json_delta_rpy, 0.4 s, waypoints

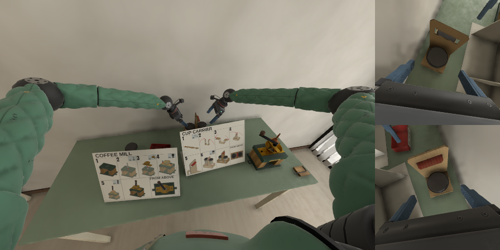R 829 -285 182, 4 52 -85, 100 -9 -1, 110. L 822 -83 182, 11 -52 -85, -98 -21 0, 110. Base. Camera 149 -16 799, 70 -10 -70, -14 -99 0

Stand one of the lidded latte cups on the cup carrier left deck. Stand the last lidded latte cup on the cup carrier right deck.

{"done": true}
